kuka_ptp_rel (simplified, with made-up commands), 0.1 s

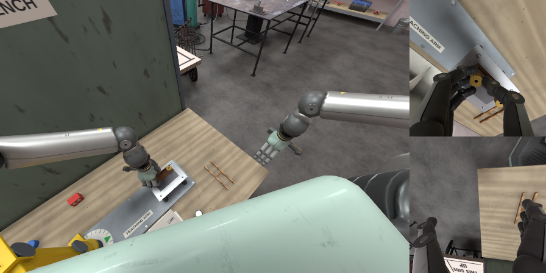R joints 101 84 -126 126 -64 -22 8, 376 -421 215, 15 -8 -99, -48 87 -14, 126, tips 0 -86 138, 23 85 140, 0 85 140, -23 84 140. L joints 80 32 -114 109 -65 -16 -35, 414 139 139, -1 -1 -100, 94 -34 -1, 18, tips 0 16 144, 23 -9 144, 0 -20 147, -23 -9 143. Torso joints 932. Base. Camera 124 -22 835, 54 -16 -83, -28 -96 0

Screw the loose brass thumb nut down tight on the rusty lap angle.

R: PTP_REL {A1 -0.04, A2 -0.02, A3 -0.03, A4 -0.02, A5 0.07, A6 -0.03, A7 -0.02}
L: PTP_REL {A1 1.21, A2 -0.70, A3 -1.86, A4 0.14, A5 1.37, A6 0.42, A7 -11.02}
L: GRIP(3.0)
